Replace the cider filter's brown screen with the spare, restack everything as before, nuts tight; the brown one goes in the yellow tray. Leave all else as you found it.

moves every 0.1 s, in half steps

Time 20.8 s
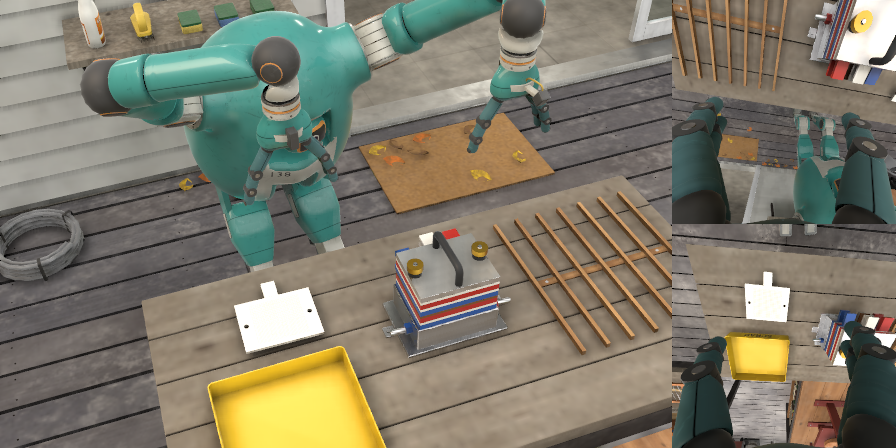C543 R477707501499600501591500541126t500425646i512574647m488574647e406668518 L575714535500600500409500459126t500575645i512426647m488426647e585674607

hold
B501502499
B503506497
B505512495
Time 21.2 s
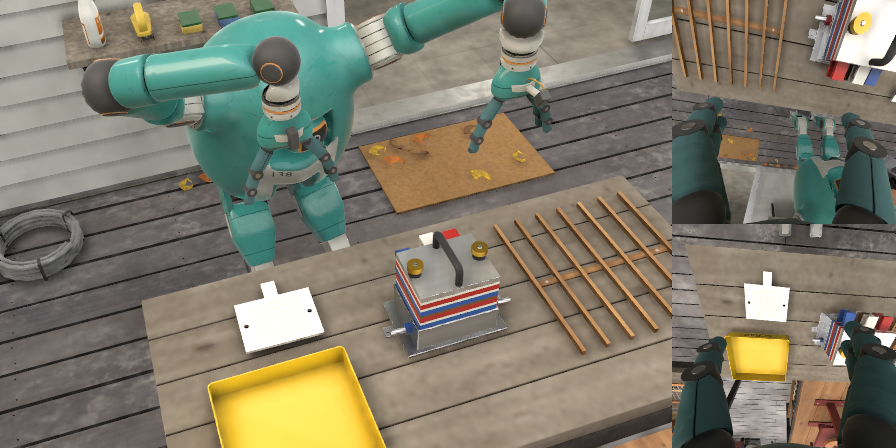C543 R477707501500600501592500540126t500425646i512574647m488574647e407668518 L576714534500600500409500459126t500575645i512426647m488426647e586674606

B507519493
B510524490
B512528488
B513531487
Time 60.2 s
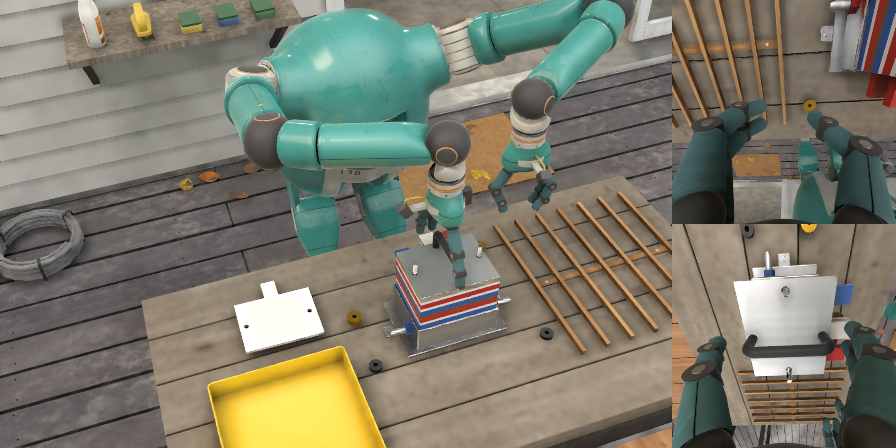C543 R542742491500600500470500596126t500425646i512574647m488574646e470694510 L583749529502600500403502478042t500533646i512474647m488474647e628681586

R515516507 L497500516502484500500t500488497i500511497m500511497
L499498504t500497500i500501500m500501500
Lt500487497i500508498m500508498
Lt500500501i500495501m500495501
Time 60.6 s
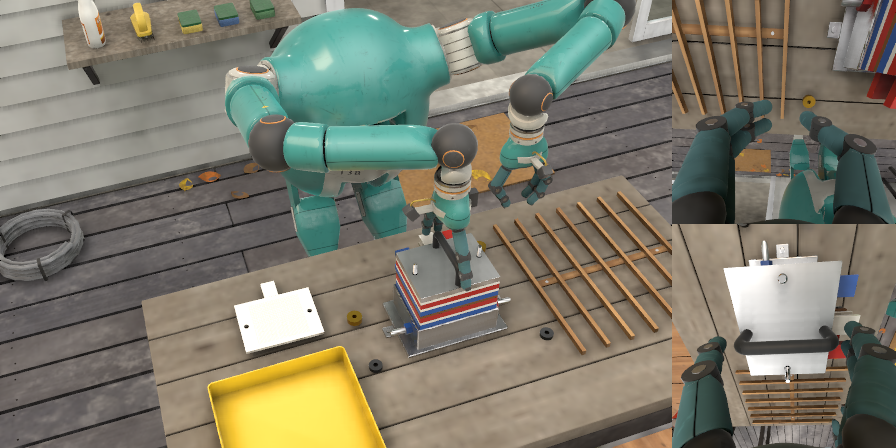C543 R544744492500600500471500596126t500425646i512574647m488574646e471695511 L582749531502600501404502471029t500525645i512479646m488479646e628681587

R500502500t500502500i500498500m500498500 Lm500496501
R500514500t500505501i500497501m500496501
R498528500t500502500i500499500m500499500
R498530500
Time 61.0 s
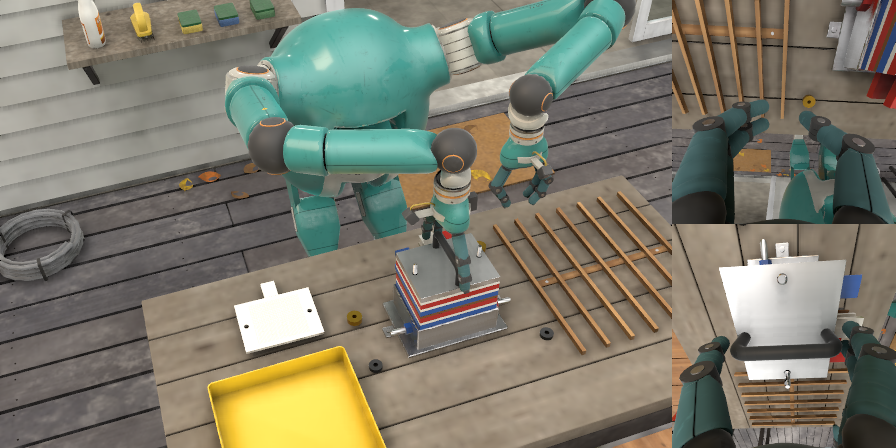C543 R543747492500600500471500596126t500429646i512571647m488571647e471696510 L582749531502600501404502471033t500526645i512475646m488476646e628681587

R500524500t500501499i500498499m500497499
R500514500t500510500i500489500m500489500
R500506500t500511500i500489500
Rt500506502i500496502m500495502
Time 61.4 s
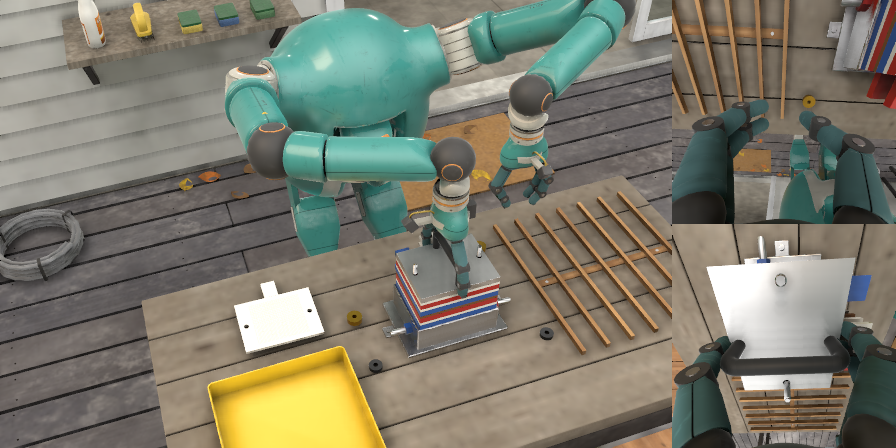C543 R543750492500600500470500596116t500433645i512566646m488566646e470698509 L582749531502600501404502471033t500526645i512475646m488475647e628681587

Rt500520505i500486505m500485505
Rt500535504i500473505m500472505
Rt500539502i500468504m500468504
R500498500t500540500i500467503m500466503
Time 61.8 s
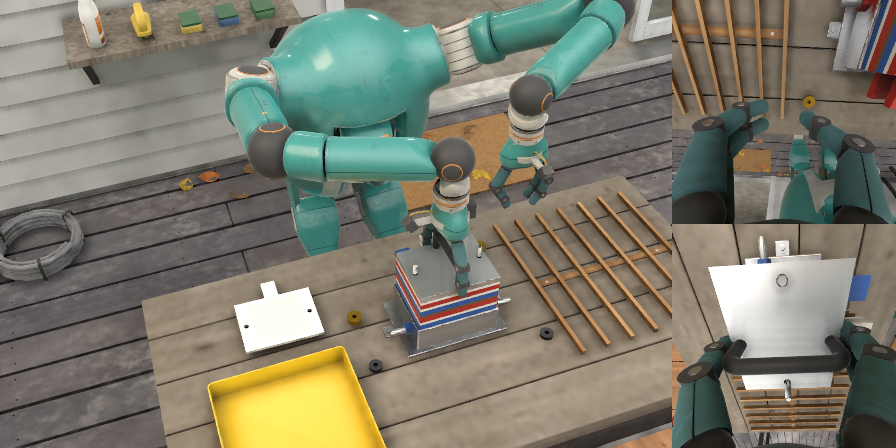C543 R543750492500600500471500596114t500436647i512567648m488566647e470698509 L582749531502600501404502471034t500526645i512475646m488475647e628681587

R500492502m500466502
R500486502i500466502
R500480500m500465502
hold
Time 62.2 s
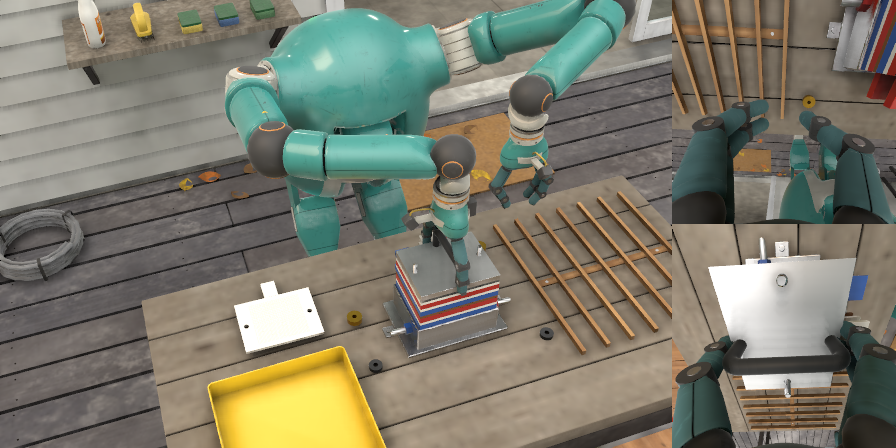C543 R543748492500600500470500596113t500436647i512566648m488566647e471697510 L582749531502600501404502471034t500526645i512475646m488475647e628681587

R500488500
hold
hold
R500482500 L498500500
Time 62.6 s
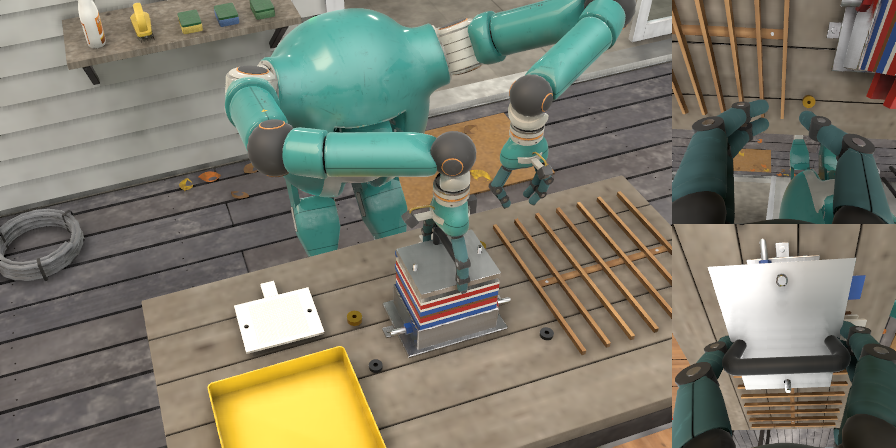C543 R543747492500600500471500596113t500436647i512566648m488566647e471696510 L582749531502600501404502471034t500526645i512475646m488475647e628681587

R500466500 L494500499
R500454502 L490498498
R498450502 L489498496
R490454500 L483496492
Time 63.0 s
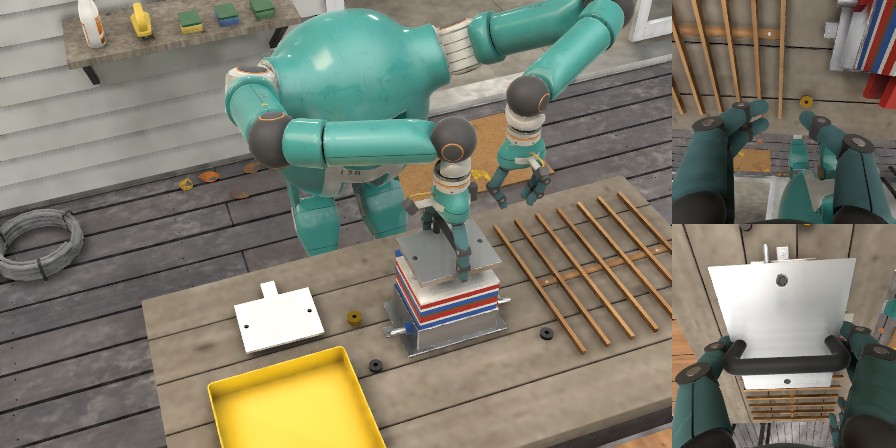C543 R543739492500600500470500596113t500436647i512566648m488566647e471693511 L581749530502600501404502471034t500526645i512475646m488475647e627681586

R480462498 L479496491
R474478496 L475496491
R468490497 L470496489e479486481
R447498497 L466494489
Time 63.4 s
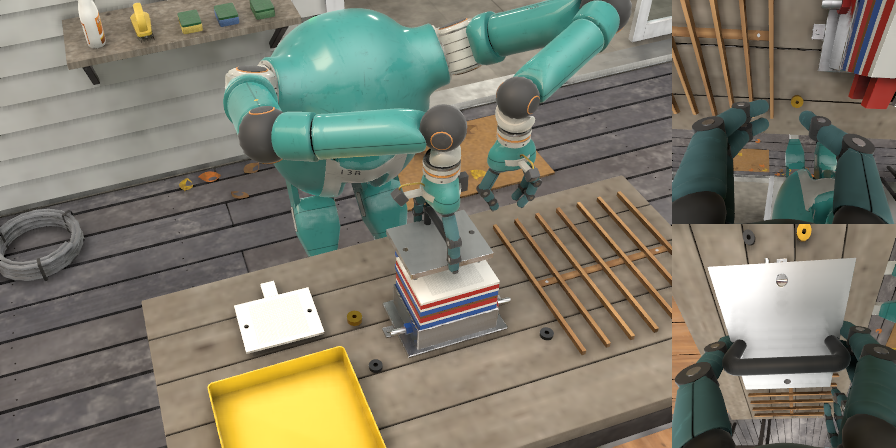C543 R538734491500600500470500595113t500436647i512566648m488566647e467690511 L575748528502600501404502471034t500526645i512475646m488475647e624679582

R424498494 L462492486
R404498491e402496497 L459492483
R391500491e397498502 L457492482
R388504490e392504509 L455492482
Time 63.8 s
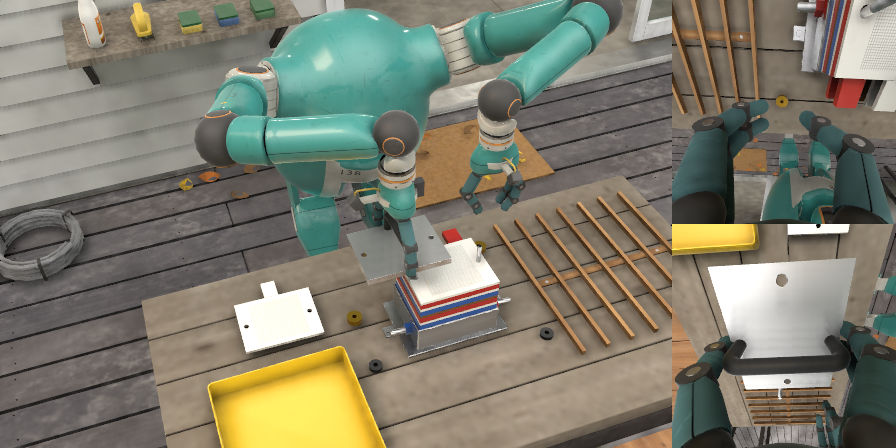C543 R518735489500600500471500596113t500436647i512566648m488566647e446690510 L566746524502600501404502471034t500526645i512475646m488475647e618677575

R390512491500500500500e397510515 L454492484
R391520491e400516519 L457492482
R394528489e407516525 L457492482500498500500
R394536489e409516532 L457494482
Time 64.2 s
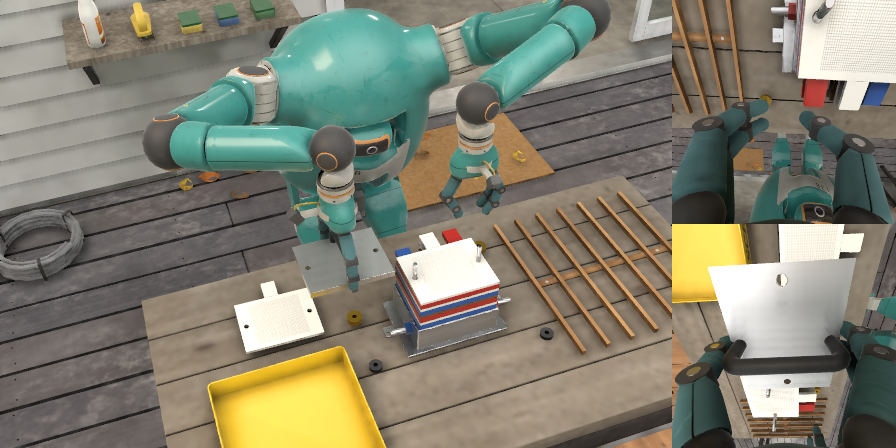C543 R494740487501600500470501596113t500436647i512566648m488566647e424693514 L557745520502600501404503471034t500526645i512475646m488475647e610675569

R395540492 L459496483
R397542492 L463498484
R398542490500500502500 L465500484
R393542491 L466502485
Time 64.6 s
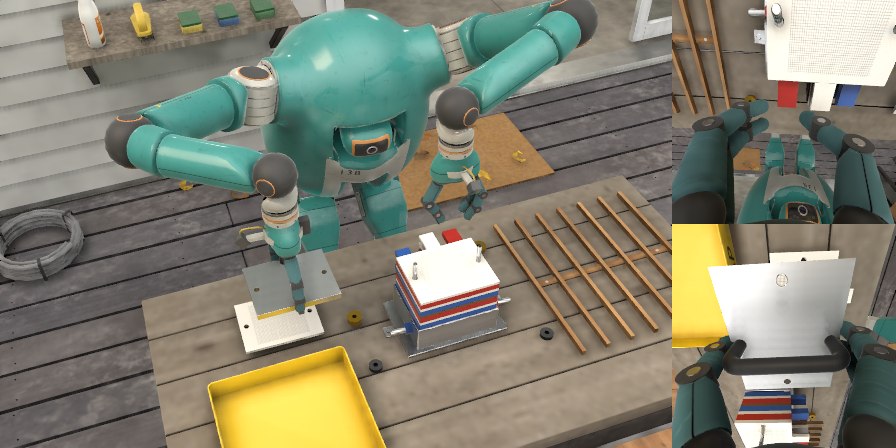C543 R471750484501600500471500596113t500436647i512566648m488566647e406698523 L548744516502600501405503470034t500526645i512475646m488475647e603675563

R395540492 L470506485
R395542492 L472508488
R397542492 L474510486
R397542492500500502500 L478510487
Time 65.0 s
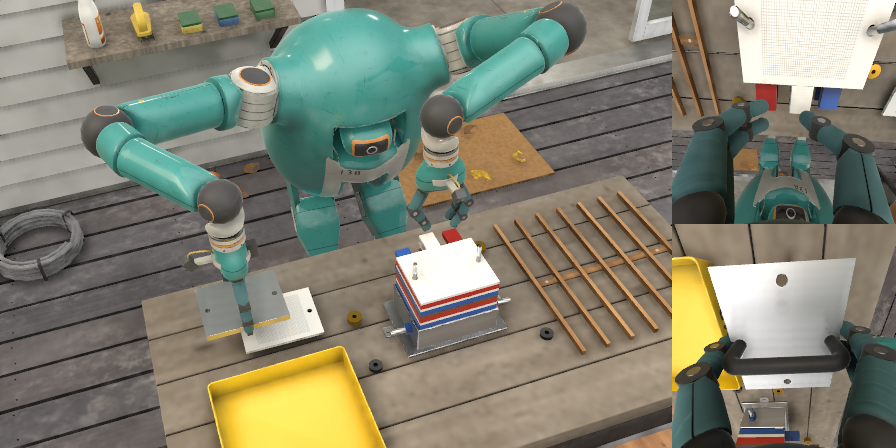C543 R448760482501600500471500596113t500436647i512566648m488566647e393701534 L542746513502600501405503470034t500526645i512475646m488475647e597676559

R397544492 L482510490
R408554492 L485508493
R422560493 L487506493
R444550496 L493504494
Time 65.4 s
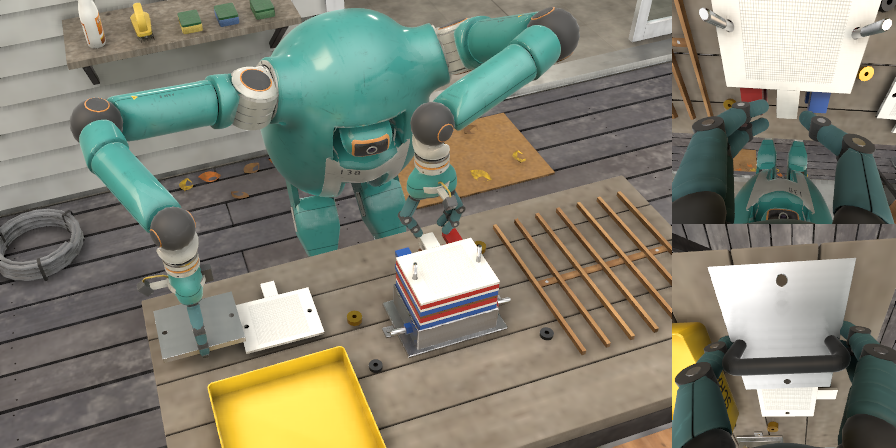C543 R428773480501600500471500596113t500436647i512566648m488566647e387702542 L538747511502600501405503470034t500526645i512475646m488475647e594677557

R464536498 L497502497
R486516499
hold
R500494500
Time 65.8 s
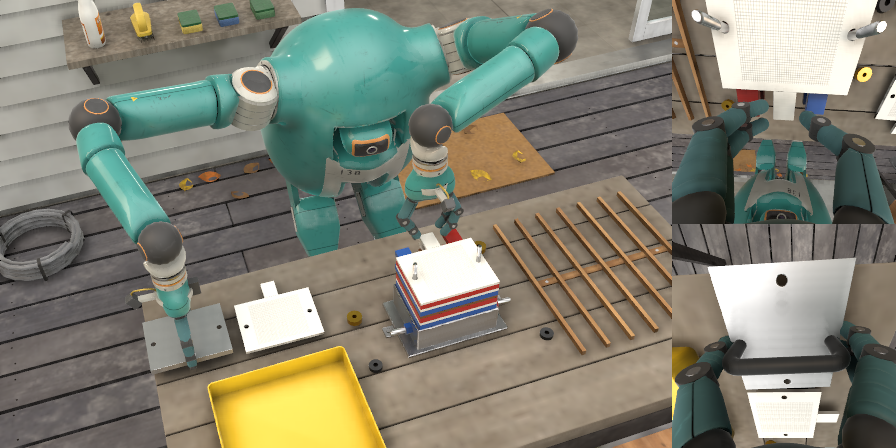C543 R423779480501600500471500596113t500436647i512566648m488566647e386702543 L537748510502600501405503470034t500526645i512475646m488475647e593677556

hold
R500498500 L500504502
R502508500 L500516500
R502522502t500530502i500475503m500475503 L500528498
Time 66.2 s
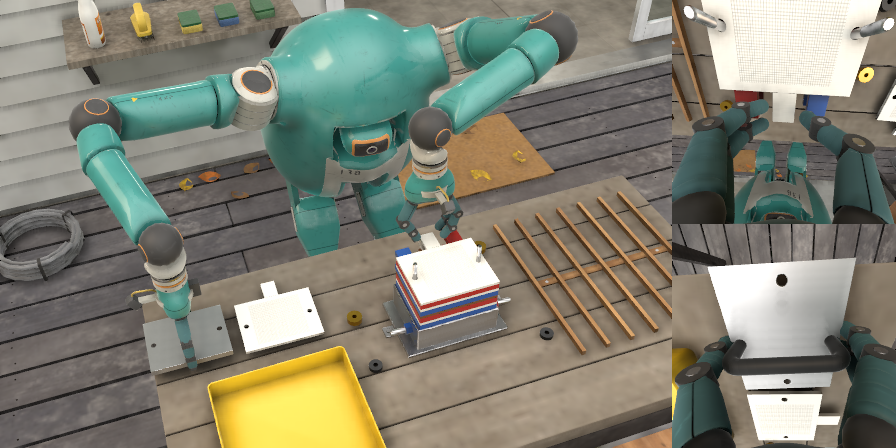C543 R423780480501600500471501596113t500435647i512566648m488566647e386702543 L537750510502600501405503470034t500526645i512475646m488475647e593678556

R500522502t500510502i500492502m500492502 L500528500e497506495
R500514500t500499500i500501500m500501500 L500522502t500496500i500503500m500504500
R502502500500498500500t500498500i500502500m500502500 L500512502i500504500m500505500
R502498500t500497500i500503500m500503500 Lt500495500m500505500
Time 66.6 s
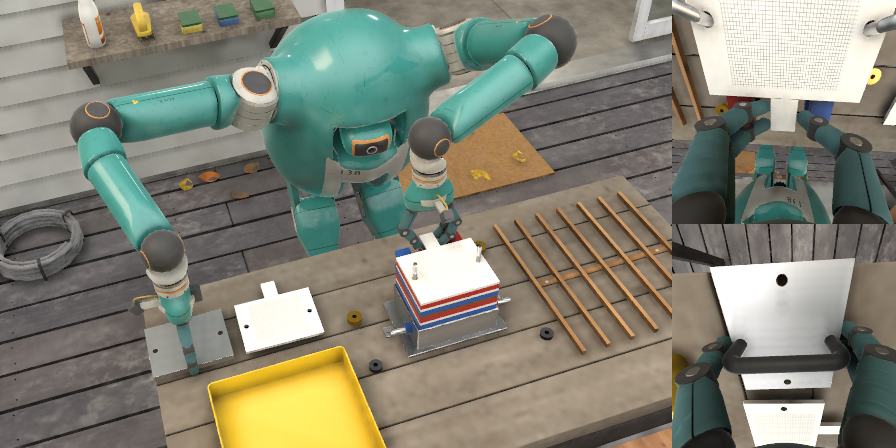C543 R423783480501600500470500595119t500433646i512569647m488569647e386703542 L537754510502600501405503470027t500523645i512478646m488479647e593679555

Rt500497501i500503501m500503501 Lt500496500i500504500m500505500
Rt500493499i500503500m500504500 Lt500501500i500504500m500501500
Ri500502500m500502500 Lt500499500i500499500
Lt500486495i500508497m500510496
